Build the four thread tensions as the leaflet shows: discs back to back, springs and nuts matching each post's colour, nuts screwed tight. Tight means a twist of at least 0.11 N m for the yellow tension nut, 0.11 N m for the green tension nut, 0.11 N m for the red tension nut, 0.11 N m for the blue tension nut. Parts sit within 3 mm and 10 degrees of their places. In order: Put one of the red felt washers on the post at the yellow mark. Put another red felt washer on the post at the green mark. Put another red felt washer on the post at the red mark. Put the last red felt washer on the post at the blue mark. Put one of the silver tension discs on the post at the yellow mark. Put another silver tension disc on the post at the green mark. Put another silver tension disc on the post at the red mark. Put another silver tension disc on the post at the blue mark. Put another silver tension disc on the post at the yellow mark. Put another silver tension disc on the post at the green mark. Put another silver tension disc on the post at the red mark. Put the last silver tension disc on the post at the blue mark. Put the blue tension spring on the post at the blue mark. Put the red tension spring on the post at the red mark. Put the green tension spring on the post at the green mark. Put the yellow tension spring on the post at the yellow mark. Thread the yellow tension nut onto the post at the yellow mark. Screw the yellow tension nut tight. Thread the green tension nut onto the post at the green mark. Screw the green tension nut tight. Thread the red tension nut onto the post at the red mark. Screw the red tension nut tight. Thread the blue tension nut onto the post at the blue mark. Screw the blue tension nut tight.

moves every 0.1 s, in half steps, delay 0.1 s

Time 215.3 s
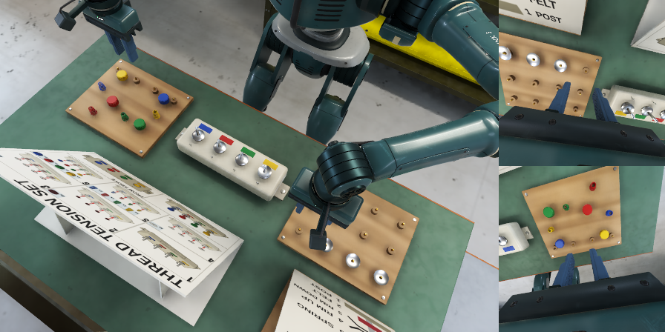C564 R429642390500600500414500552030e413590464 L533656297500600500414500552042e603594324

L543548450
L524548472
L509536488
hold
hold
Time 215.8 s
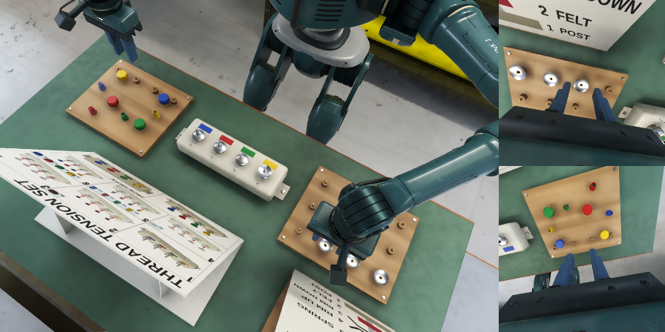C564 R429642390500600500414500552030e413590464 L539666289500600500414500552042e605599324

hold
hold
L501512502e497496500
L501522502
L501526502
L500522500
